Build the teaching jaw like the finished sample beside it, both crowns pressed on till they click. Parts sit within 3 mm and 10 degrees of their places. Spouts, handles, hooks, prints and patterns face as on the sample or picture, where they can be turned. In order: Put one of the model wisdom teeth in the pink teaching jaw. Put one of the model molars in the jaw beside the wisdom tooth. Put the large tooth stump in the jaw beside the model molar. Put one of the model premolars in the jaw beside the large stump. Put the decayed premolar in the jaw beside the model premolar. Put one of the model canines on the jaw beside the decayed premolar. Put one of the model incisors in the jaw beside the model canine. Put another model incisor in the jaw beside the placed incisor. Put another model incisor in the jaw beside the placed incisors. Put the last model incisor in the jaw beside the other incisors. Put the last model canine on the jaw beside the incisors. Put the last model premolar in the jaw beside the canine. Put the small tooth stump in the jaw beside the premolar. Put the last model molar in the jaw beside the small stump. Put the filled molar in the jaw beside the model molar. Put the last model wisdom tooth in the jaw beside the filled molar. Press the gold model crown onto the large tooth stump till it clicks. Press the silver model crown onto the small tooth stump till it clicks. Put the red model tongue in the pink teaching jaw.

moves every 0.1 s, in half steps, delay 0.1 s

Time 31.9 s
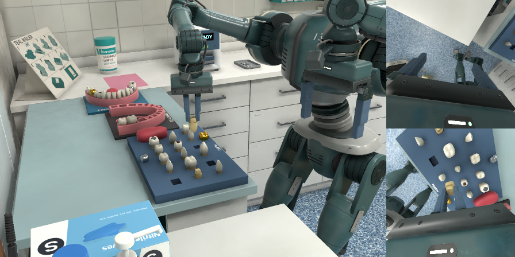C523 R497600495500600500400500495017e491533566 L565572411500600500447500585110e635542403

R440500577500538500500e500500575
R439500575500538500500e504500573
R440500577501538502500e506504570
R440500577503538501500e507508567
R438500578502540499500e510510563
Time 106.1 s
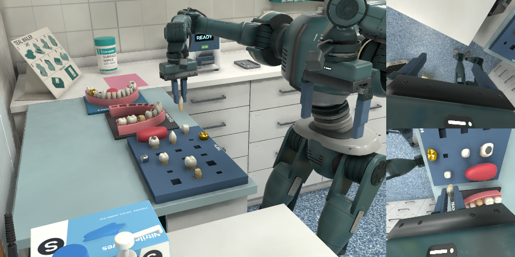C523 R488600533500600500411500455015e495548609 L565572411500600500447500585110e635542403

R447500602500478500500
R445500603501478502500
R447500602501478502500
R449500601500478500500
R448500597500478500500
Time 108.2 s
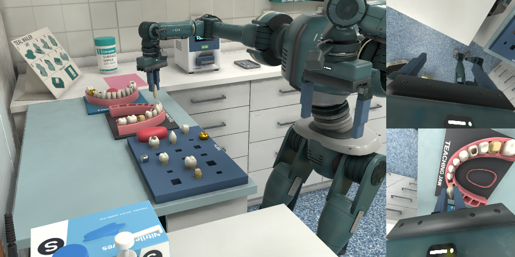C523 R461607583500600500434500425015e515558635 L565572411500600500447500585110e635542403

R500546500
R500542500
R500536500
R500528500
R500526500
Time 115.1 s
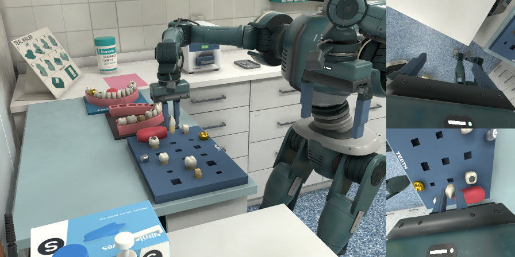C523 R481609512500600500406500465020e487553587 L565572411500600500447500585110e635542403

R475468571500480500500
R468488591500474500500e522498577
R466498603500470500500e530502588
R464500609500468500500
R463500612500468500500
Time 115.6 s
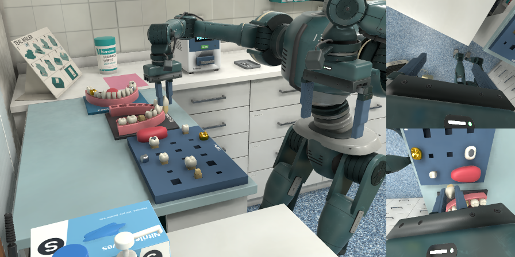C523 R476600529500600500414500450020e492551604 L565572411500600500447500585110e635542403

R463500612500466500500
R463500612500466500500
R462500613503466501500
R462500610501468502500
R463500607500468500500
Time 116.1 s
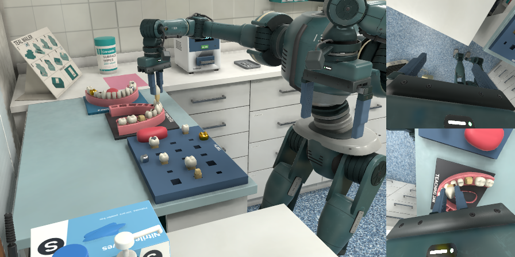C523 R465600561500600500434500425020e504555624 L565572411500600500447500585110e635542403

R467502598500470500500
R472504582503474501500
R481506561501482502500
R488508536500490500500
R494510517500494500500
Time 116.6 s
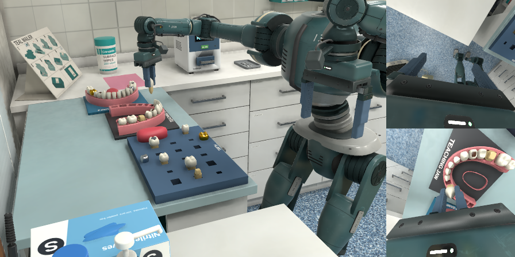C523 R458601584500600500454500411020e513558633 L565572411500600500447500585110e635542403

R496510505
R500508500
R500506500
hold
R500502500
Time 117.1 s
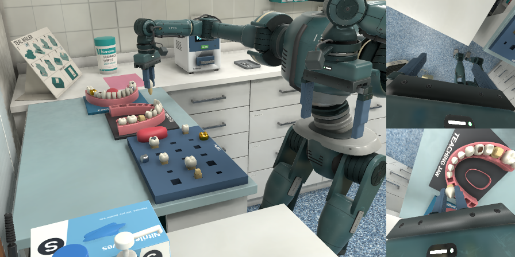C523 R457603586500600500457500410020e514558634 L565572411500600500447500585110e635542403

hold
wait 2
R500508500
R502516499500502500500
R502528499
R500536500
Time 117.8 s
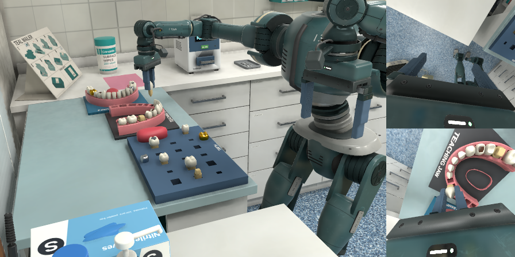C523 R457605586500600500456500410020e514558634 L565572411500600500447500585110e635542403

R501544502
R500546500
R500542500
R500536500
R500530500
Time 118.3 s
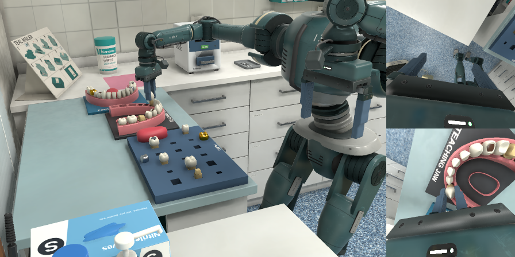C523 R457615586500600500456500410020e514559635 L565572411500600500447500585110e635542403

R500526500
R501522502
R501516502
R501512502
R501510502502500499500
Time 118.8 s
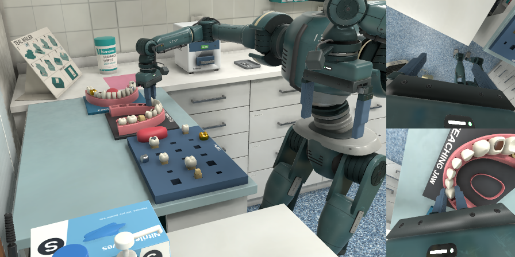C523 R457620586500600499456499410020e514560635 L565572411500600500447500585110e635542403

R501506502
R501502502
hold
hold
R501500502500500500514
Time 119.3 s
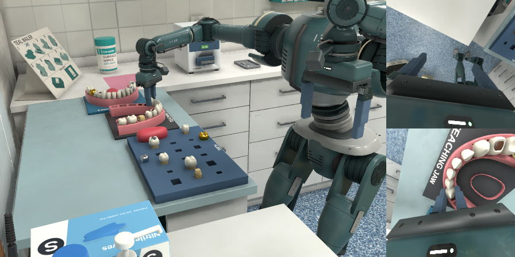C523 R457620586500600500456500410020e514560635 L565572411500600500447500585110e635542403

hold
R500498500
hold
R499492498
R500484500
